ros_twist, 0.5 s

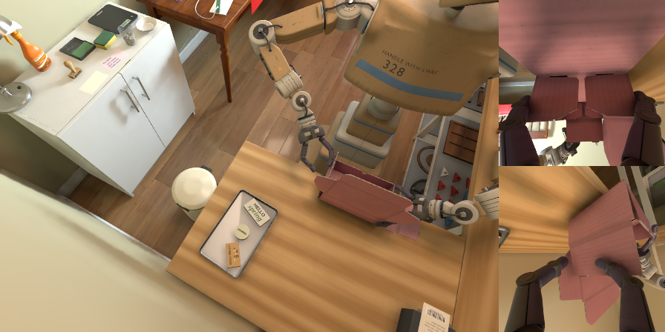R 458 -144 885, 56 66 -50, -69 71 17, 41, tips 0 -29 146, 0 29 147. L 450 118 799, 2 -74 -67, 100 2 1, 126, tips 0 84 140, 0 -84 140. Base. Camera 929 -179 1723, -38 -20 -90, -46 89 -1

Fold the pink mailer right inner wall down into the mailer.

right_twist: {linear: {x: -0.009, y: 0.087, z: -0.072}, angular: {x: -0.10, y: 0.52, z: -0.60}}
right_gripper: {position: 0.050}
right_thumb: {thumb_x: 0.000, thumb_y: -0.004, thumb_z: 0.000}
right_index: {index_x: 0.000, index_y: 0.006, index_z: 0.000}
left_twist: {linear: {x: 0.000, y: 0.001, z: 0.000}, angular: {x: 0.00, y: 0.00, z: 0.00}}
left_gripper: {position: 0.126}
left_thumb: {thumb_x: 0.000, thumb_y: 0.000, thumb_z: 0.000}
left_index: {index_x: 0.000, index_y: -0.003, index_z: -0.002}
cmd_vel: {linear: {x: 0.000, y: 0.000}, angular: {z: 0.000}}
